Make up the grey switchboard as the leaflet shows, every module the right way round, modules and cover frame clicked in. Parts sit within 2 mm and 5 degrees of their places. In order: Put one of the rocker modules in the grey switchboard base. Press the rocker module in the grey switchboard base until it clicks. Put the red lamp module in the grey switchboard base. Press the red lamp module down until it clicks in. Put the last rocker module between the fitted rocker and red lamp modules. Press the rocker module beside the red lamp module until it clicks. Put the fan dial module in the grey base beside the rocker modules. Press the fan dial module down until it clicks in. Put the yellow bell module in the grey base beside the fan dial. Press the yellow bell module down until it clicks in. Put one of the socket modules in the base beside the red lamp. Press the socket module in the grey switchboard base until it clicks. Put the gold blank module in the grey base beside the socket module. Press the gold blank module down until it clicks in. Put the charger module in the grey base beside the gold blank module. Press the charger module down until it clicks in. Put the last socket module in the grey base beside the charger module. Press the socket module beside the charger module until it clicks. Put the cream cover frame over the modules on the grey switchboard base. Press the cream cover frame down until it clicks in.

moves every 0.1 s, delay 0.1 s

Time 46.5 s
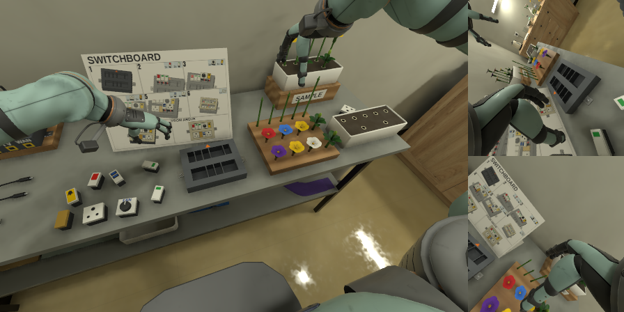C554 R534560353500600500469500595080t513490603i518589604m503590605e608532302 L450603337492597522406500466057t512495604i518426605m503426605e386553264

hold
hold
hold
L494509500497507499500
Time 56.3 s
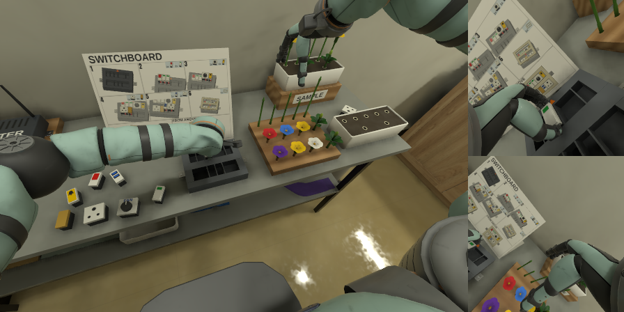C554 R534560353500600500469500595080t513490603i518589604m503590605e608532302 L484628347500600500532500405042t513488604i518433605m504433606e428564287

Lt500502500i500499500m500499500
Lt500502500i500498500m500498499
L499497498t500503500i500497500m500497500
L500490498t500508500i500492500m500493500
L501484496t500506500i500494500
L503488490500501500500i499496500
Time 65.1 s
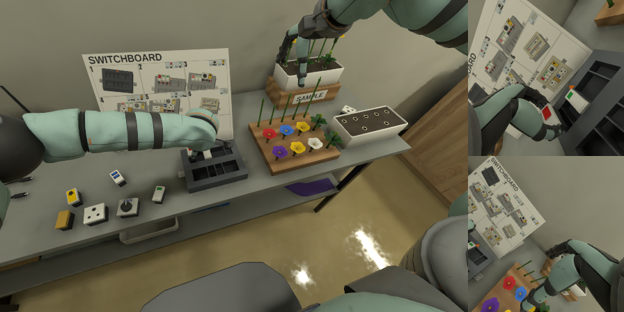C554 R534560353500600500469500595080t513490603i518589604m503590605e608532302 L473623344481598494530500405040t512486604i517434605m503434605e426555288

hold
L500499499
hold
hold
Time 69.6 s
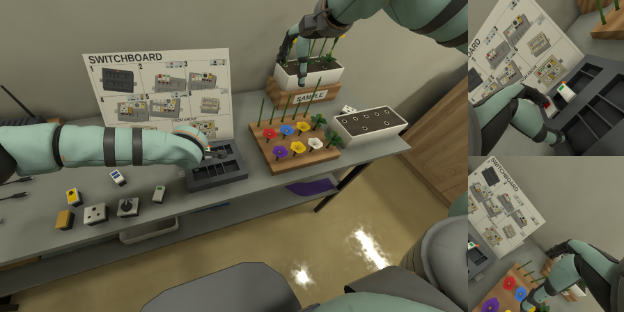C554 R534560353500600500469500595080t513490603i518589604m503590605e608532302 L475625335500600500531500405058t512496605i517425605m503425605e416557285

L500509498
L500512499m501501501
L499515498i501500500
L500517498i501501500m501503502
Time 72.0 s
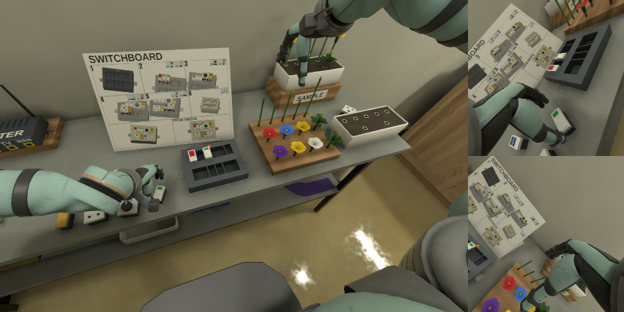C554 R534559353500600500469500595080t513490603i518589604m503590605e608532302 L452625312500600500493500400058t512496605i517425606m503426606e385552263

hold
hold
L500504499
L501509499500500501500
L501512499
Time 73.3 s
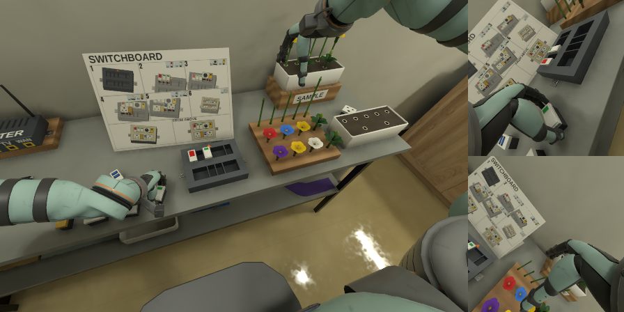C554 R534559353500600500469500595080t513490603i518589604m503590605e608532302 L452633312500600500493500400046t513489604i517429605m504431605e387558264

Lt500496500i501505500m500505500
Lt500501500i501505500m500500499
Li500505500m500499500
Lt500495500i500502500m500502500
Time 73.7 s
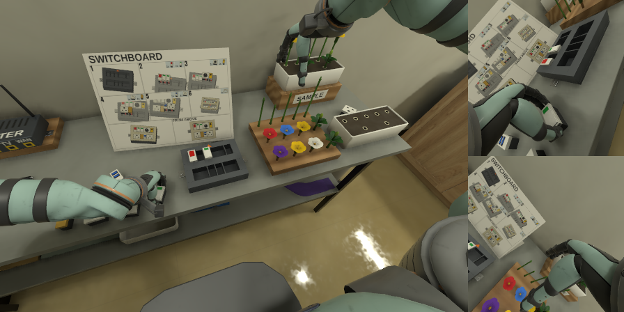C554 R534559353500600500469500595080t513490603i518589604m503590605e608532302 L452633312500600500493500400043t513489605i518433605m503433605e387558264

Lt501485498i499506499m500505499
Lt502477496i499510498m500508498
L499497499i500512498
L500493499t501479496i500514498m500509499
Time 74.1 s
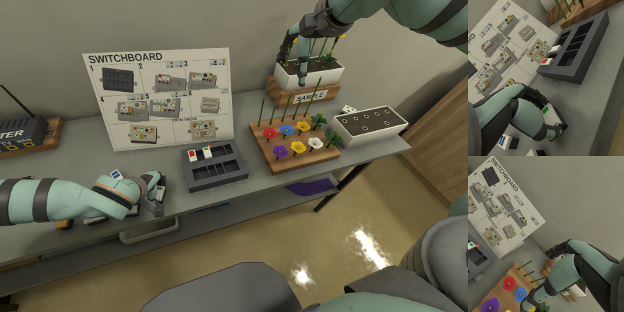C554 R534559353500600500469500595080t513490603i518589604m503590605e608532302 L452633312500600500493500400040t513487604i517434605m503434605e387558264

L500488499
L500482499t501479495m500509498
L500483499
hold
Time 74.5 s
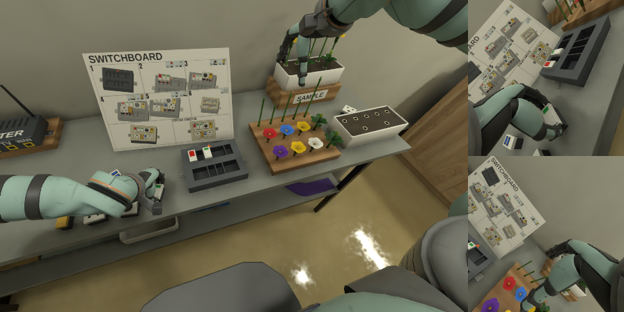C554 R534559353500600500469500595080t513490603i518589604m503590605e608532302 L452628312500600500493500400040t513487605i518435605m503435606e386555263

hold
hold
hold
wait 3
L507495506
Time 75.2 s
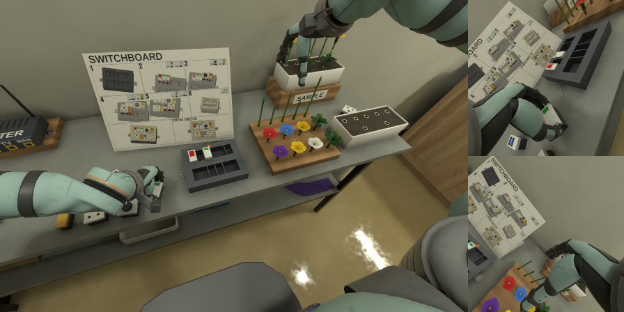C554 R534559353500600500469500595080t513490603i518589604m503590605e608532302 L452627312500600500493500400040t513487604i518435605m503435605e386554263

L514490515500498501500e516493518
L520486524500494503500e528491528
L527484531501489505500e539491534
L530485535501486507500
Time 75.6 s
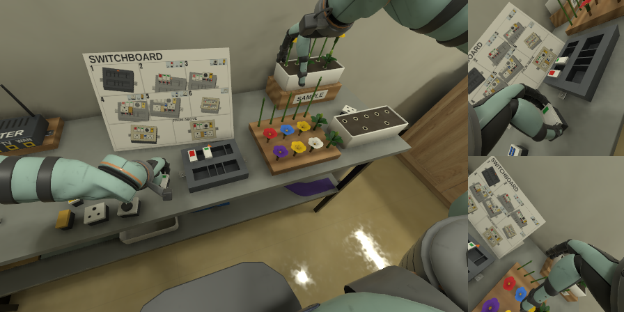C554 R534559353500600500469500595080t513490603i518589604m503590605e609532302 L457624318498600499498499400040t513487604i518435605m503435605e393551270

L531487536500485508500
L531490536500486507500
L530492535500487507500
L526497530500491505500
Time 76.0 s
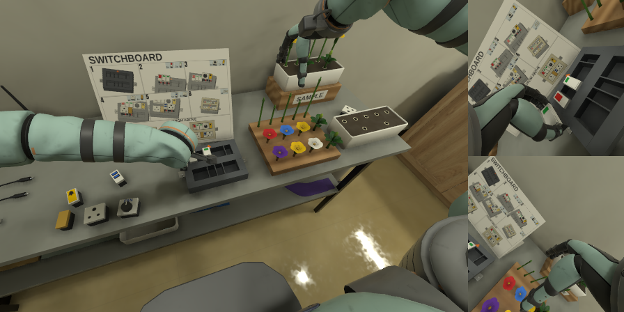C554 R534560353500600500469500595080t513490603i518589604m503590605e608532302 L470619335487599497519500402039t513487604i518435605m503435605e415549285

L521502524500495502500
L511506514
L503508505
L500506501
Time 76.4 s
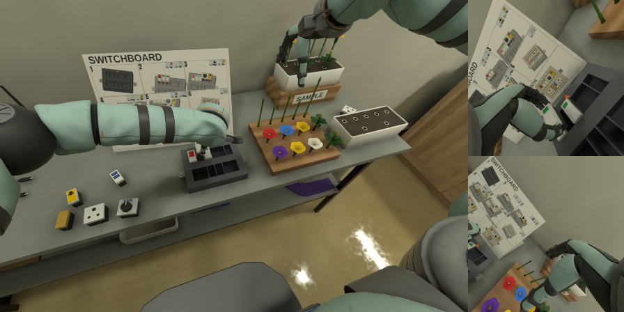C554 R534560353500600500469500595080t513490603i518589604m503590605e608532302 L479620345482598494529500404039t513487604i518435605m503435605e431552289

L499502500
hold
hold
hold
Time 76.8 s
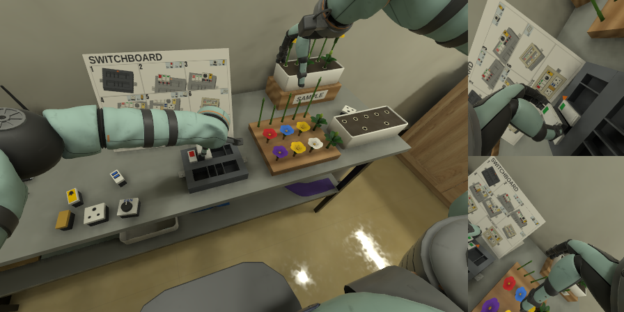C554 R534560353500600500469500595080t513490603i518589604m503590605e608532302 L479622346483598495528500404039t513487604i518435605m503435605e432553289

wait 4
L499498498
hold
Lt500479496m501508498
hold
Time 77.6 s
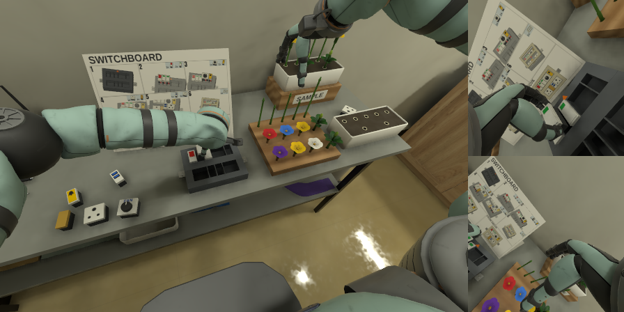C554 R534560353500600500469500595080t513490603i518589604m503590605e608532302 L479622346483598495528500404039t513487604i518435605m503435605e432553289

hold
hold
hold
hold
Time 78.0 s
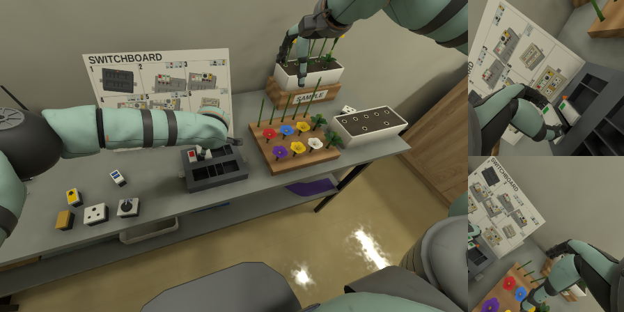C554 R534560353500600500469500595080t513490603i518589604m503590605e608532302 L479622346483598495528500404040t512487604i518436605m504435605e432553289

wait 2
L499499499501499500500
L499501499501497500500
L499502499501497500500t502478496i499512498
L499502499
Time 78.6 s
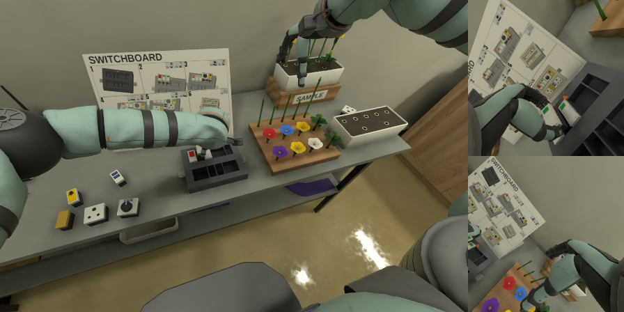C554 R534560353500600500469500595080t513490603i518589604m503590605e608532302 L479622346483598495530501405040t512487604i518436605m504435605e432554289

L499502498
L498502498
L498501498
L498501498
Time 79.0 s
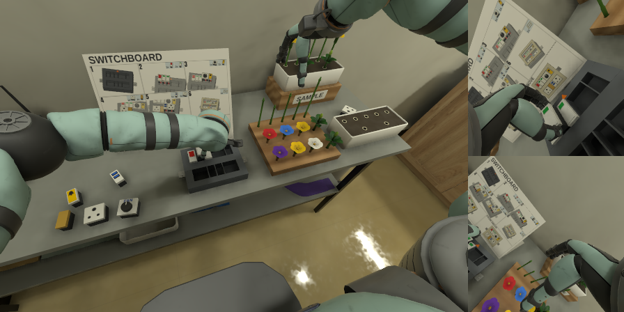C554 R534560353500600500469500595080t513490603i518589604m503590605e608532302 L479624346483598496531502405040t512487605i517435605m504435605e433555289

L500501499
L502501499
L502501499501500498500
L498501498502500494500
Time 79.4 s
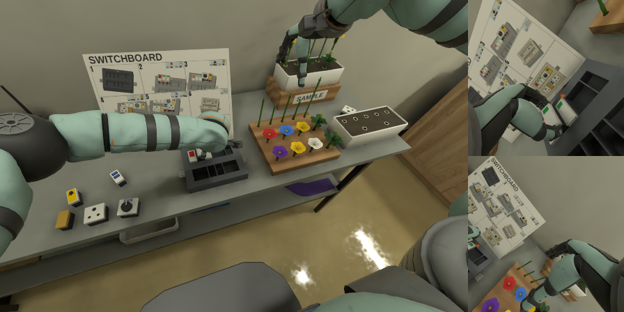C554 R534560353500600500469500595080t513490603i518589604m503590605e608532302 L479625346483598496531501405040t512487605i517435605m504435605e433556289

L495501497503500491500
L495503497503500491500
L496504498502500492500
L497504498502500495500
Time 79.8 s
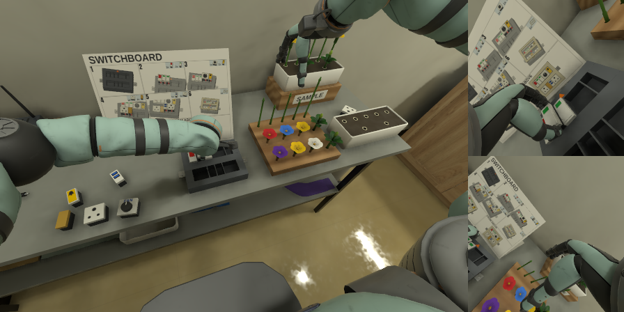C554 R534560353500600500469500595080t513490603i518589604m503590605e608532302 L478627346495600500532501405040t512487605i517435605m504435605e426558288

L498505498
L499505499500500499500t503478495m500508498
hold
hold
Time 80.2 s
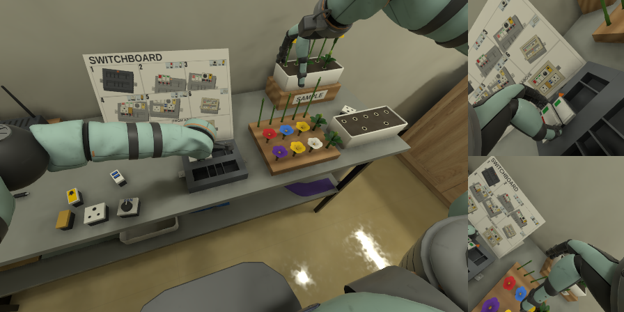C554 R534560353500600500469500595080t513490603i518589604m503590605e608532302 L478628346498600501532502405040t513487605i517435605m504435605e424559288

hold
Lt502479496
L499499499t501490499i500506499m500504499
L499498499t500501500i500499500m500500501
Lm500499500e503497502
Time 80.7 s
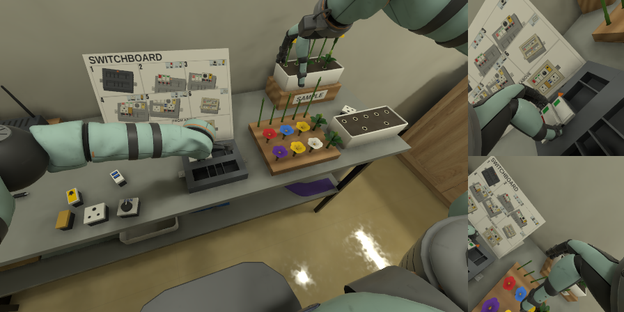C554 R534560353500600500469500595080t513490603i518589604m503590605e608532302 L478628346499600501531501405041t513488605i517435605m504435605e424559287

Lt500501500i500498500m500498500
Lt500501500i500498500m500498500
L499497498t500503500i500497500m500497500
L500491497t500507500i500492500m500492500
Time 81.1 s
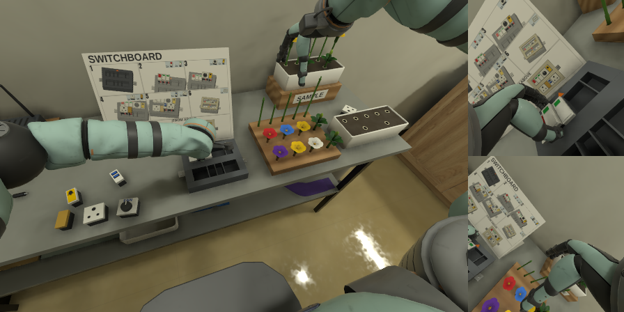C554 R534559352500600500469500595080t513490603i518589604m503590605e608532302 L478628346499600501532501405045t513490605i517432605m504432606e425557287

L501485496i500493500m500493500
L502488491t500504500
L504495484i500499500
L505498481499500499500
